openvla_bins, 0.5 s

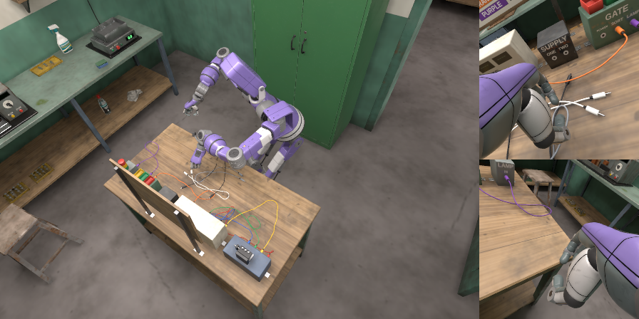R -334 -303 2080, 9 76 65, -100 8 4, 11, tips 17 28 106, 17 65 108, 7 44 74, -10 40 66. L -270 34 1870, -3 54 84, 45 -74 49, 9, tips 17 -30 107, 18 -64 108, 6 -43 74, -10 -40 66. Base. Camera 2427, -8 -58 -81

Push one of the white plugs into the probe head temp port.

128 128 128 128 128 128 29 128 128 128 128 128 128 128 128 128 128 128 128 95 161 140 128 128 128 25 128 128 128 128 128 128 128 128 128 128 128 128 128 128 128
